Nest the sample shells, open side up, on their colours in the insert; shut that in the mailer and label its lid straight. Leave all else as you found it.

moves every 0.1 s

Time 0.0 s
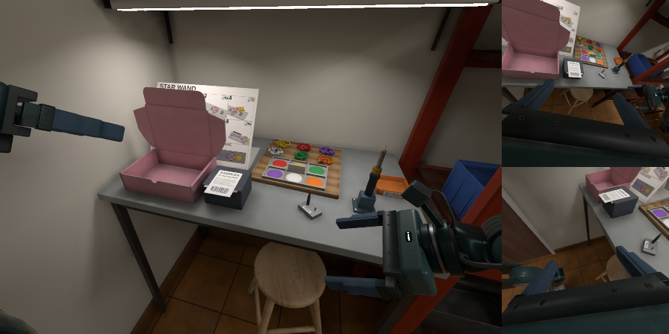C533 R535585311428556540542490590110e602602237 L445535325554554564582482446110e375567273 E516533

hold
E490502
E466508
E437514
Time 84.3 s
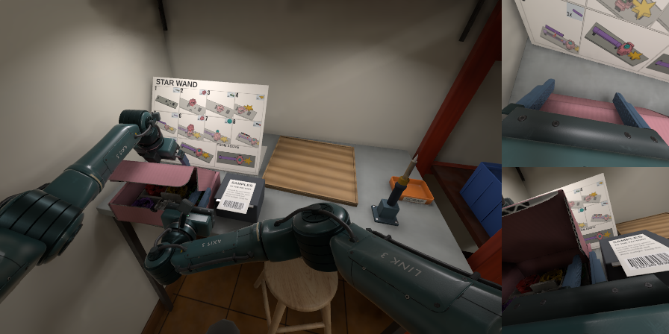C539 R468607359518504598598503481016e528577301 L433614396507591542599501483109e425567298 E494538

R492494458
R491493461500498499500
R491491470499496499494
R490489479498491499500
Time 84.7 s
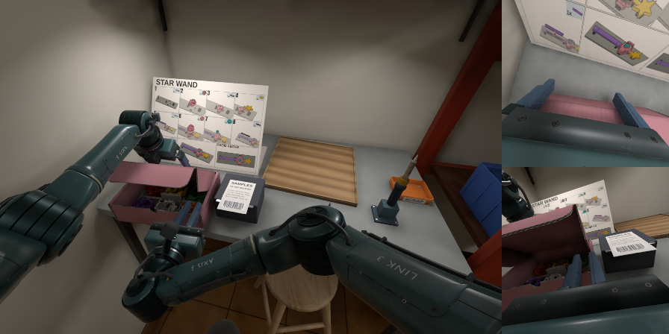C539 R464604344515504599599502485011e526578301 L433614396507591541599500483109e424567298 E494538

R488487484497485499497
R488486487497482499500
R488485488497482499500
R487481491498484499500
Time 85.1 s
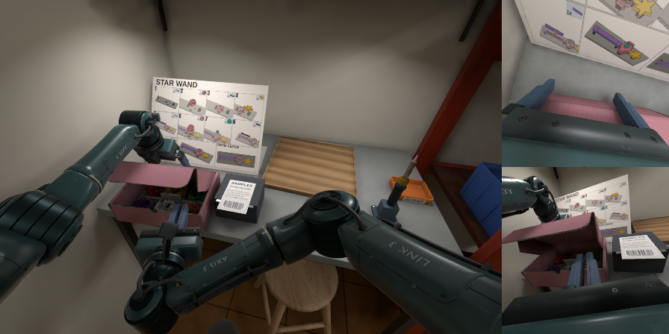C539 R460599338494508600600501506006e532573305 L433614396507591541599500483109e424567298 E494538

R488477494499486499494
R488468498500486500500e512474513
R487460504500486501500
R488463517499488500500
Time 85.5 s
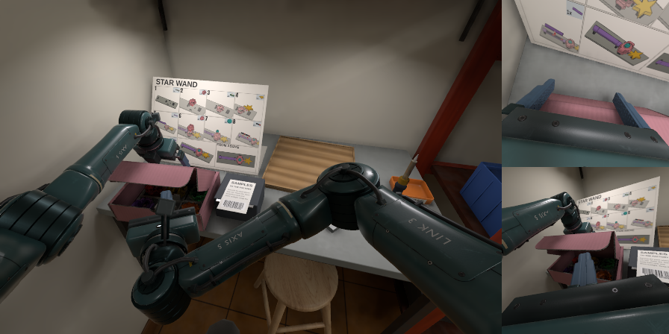C539 R454587336473509596596500527000e538562311 L433614396507591541599500483109e424567298 E494538

R490473530499490499500
R493485533499493500500
R496493527498495500500
R498498515
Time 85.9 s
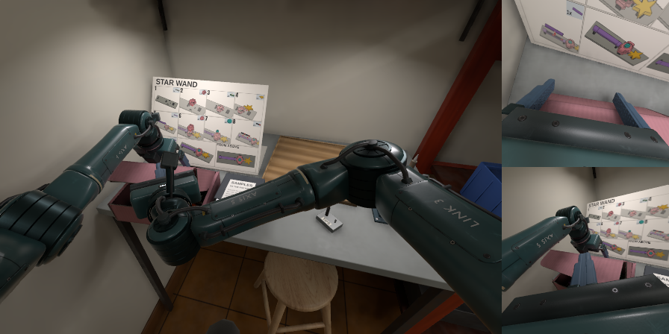C539 R450576348460512591591500540000e545555313 L433614396507591541599500483109e424567298 E494538

hold
hold
hold
R497507497500499500500
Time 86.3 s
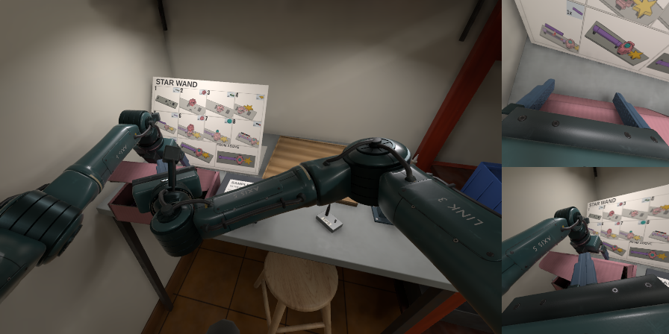C539 R450576350459512591591500541000e545555314 L433614396507591541599500483109e424567298 E494538

R494514493
R492519491500498500500
R491521491
R490519493
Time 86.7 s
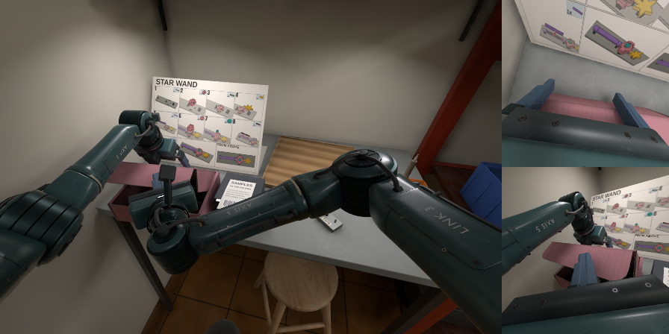C539 R447584346457512590590500543000e542559312 L433614396507591541599500483109e424567298 E494538

R489518494
R491517497
R494517498
R497517500
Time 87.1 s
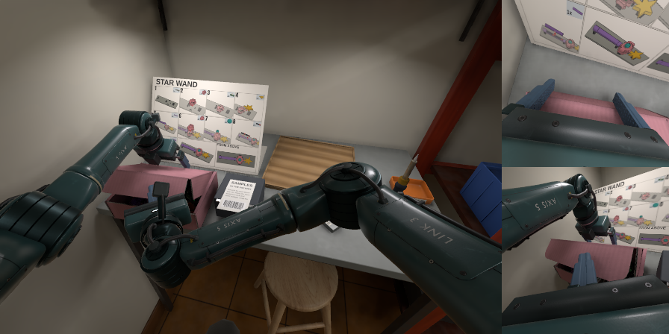C539 R443591345457512590590500543000e538564310 L433614396507591542599500483109e424567298 E494538

R499517502
R501515504e498504498
R501514505500500500500
R501512507501500500500
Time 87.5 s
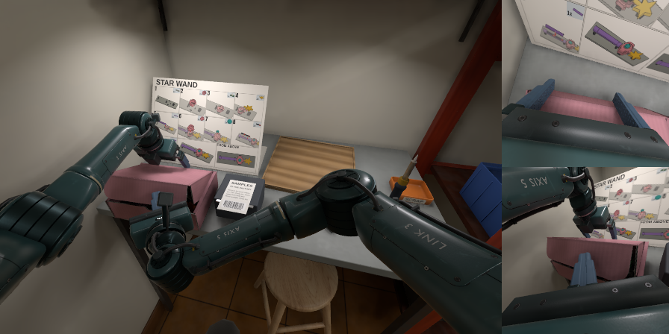C539 R443597346457512589590500543000e537567309 L433614396507591542599500483109e424567298 E494538

R502510508502500501500
R502508509502500501500
R502508509502501501500
R501509506502501501500
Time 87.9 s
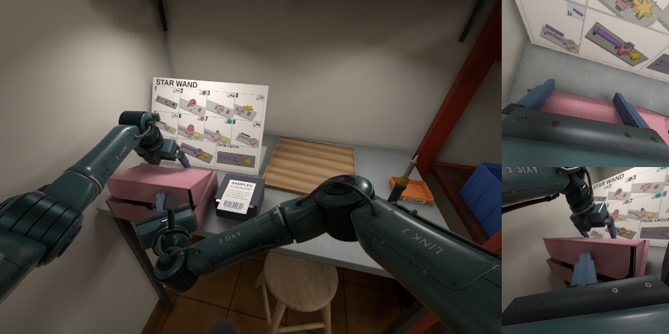C539 R444600348457508590590500544000e537569308 L433614396507590542599500483109e424567298 E494538

R501511503503500501500
R501513502502500501500
R501514501502501501500
R501511501
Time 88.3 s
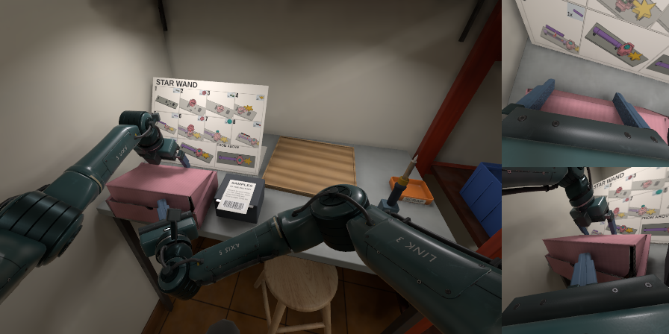C539 R444605348456504590590500544000e536573307 L433614396507590542599500483109e424567298 E494538

R501508501
R501505502
R501502503500501500500
hold
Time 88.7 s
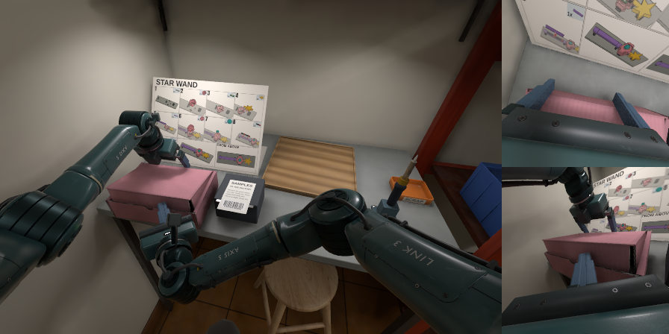C539 R443608347456504590590500544000e535574306 L433614396507590542599500483109e424567298 E494538

hold
R506498494
R511497485
R514495481499501502500
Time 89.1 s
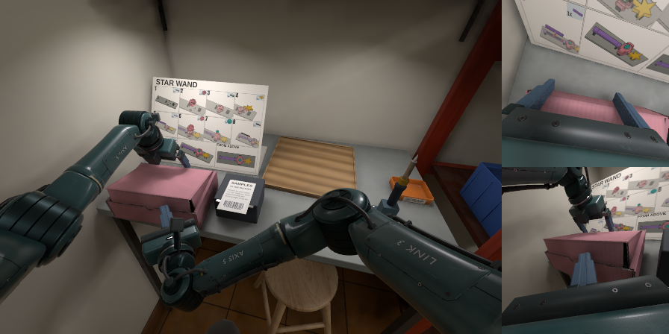C539 R446607343457504590590500543000e537574306 L433614396507591542599500483109e424567298 E494538

R514495482498501504510 L500500500500500500494
R514495488495503508506e509503501 L501491503
R513496492493505513505e508506499 L503481504500501500494
R513497494492506514500 L504476497502502500500
